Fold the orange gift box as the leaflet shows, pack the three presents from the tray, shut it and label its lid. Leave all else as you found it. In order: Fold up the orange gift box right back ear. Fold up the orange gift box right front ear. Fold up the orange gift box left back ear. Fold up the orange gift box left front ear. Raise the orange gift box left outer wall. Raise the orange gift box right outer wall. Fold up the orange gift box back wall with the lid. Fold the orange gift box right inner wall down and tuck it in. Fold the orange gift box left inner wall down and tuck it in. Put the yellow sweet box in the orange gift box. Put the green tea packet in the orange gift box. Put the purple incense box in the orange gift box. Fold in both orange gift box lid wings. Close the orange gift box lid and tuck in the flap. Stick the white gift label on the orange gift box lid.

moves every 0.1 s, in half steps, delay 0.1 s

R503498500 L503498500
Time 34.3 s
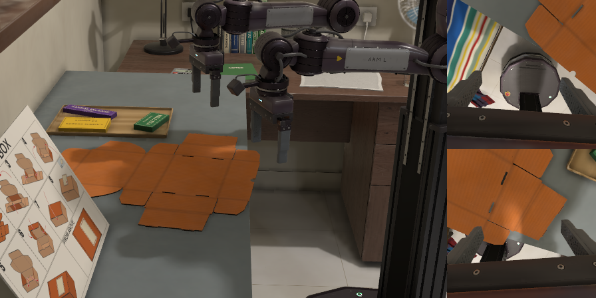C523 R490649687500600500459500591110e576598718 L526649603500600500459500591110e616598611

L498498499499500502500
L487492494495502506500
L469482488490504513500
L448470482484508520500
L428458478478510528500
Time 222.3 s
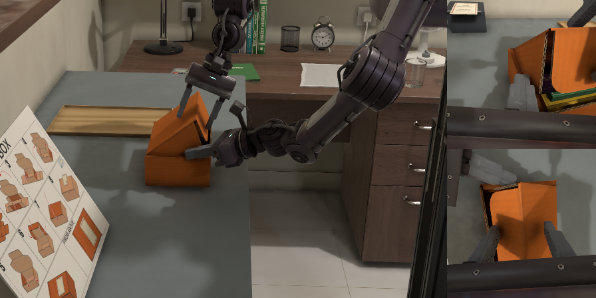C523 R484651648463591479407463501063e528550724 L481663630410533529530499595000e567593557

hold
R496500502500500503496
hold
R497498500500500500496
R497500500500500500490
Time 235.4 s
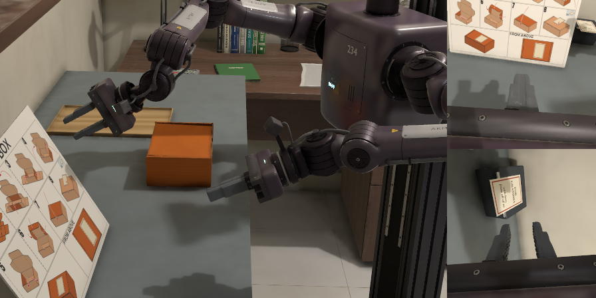C523 R419642612413550503450413502031e491588681 L495646543408538494494500600000e630604520

R498500499
R498502499
hold
hold
hold
R498516499499500507500
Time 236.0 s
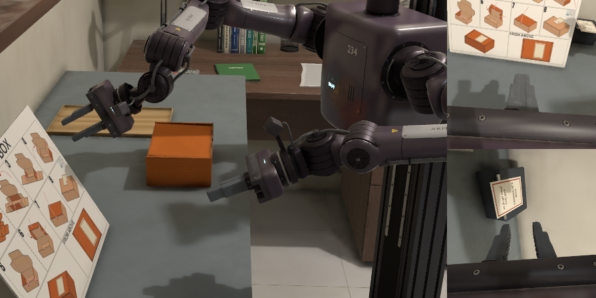C523 R418643611413550503450413502031e491588681 L495646543408538494494500600000e630604520

R493538492500500516500
R488560486501498524500
R487568482501498531500
R486566486500500528500
R483554489500500523500
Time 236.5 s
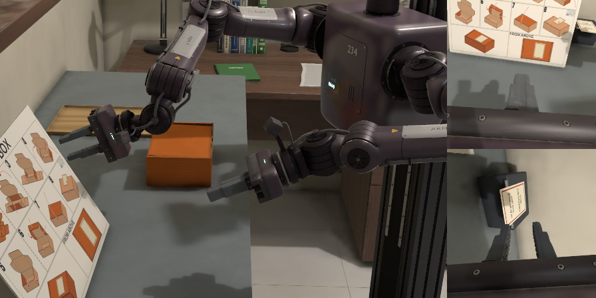C523 R415656607405532503468405501031e491599673 L495646543408538494494500600000e630604520

R474538497499498517500
R466524501500498510500
R465512503501500506500
R468504502
R475502503e508506483
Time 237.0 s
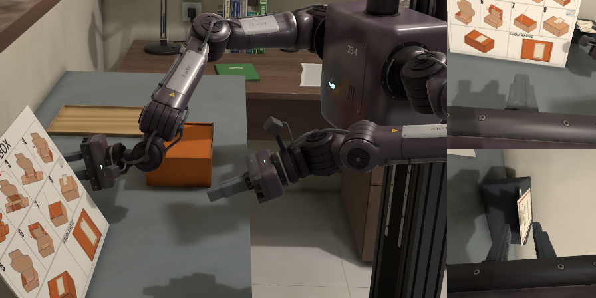C523 R406665606402521503479402500031e493604667 L495646544408538494494500600000e630604520

R483500505
hold
R500498503
R500498503500500500469
hold
